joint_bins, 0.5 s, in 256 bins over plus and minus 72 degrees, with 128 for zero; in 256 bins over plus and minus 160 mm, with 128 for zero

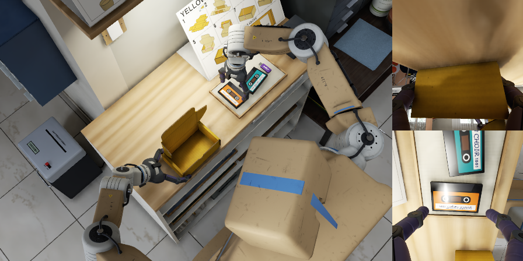R joints 103 29 -124 69 -64 22 -47, 483 -320 68, 0 7 -100, -100 1 0, 88, tips 0 -53 146, 0 52 146. L joints 79 16 -116 64 -19 38 -35, 430 3 21, -16 -77 -62, 98 -20 0, 103, tips 0 62 146, 0 -57 147. Torso joints 482. Base. Camera -8 224 1347, 33 -24 -91, -69 -72 -6

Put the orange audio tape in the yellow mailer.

121 126 127 122 133 127 127 215 128 121 128 128 135 128 128 128 128 128 128 128 128 178 128 128 128 128 128 128 128 128 128 128
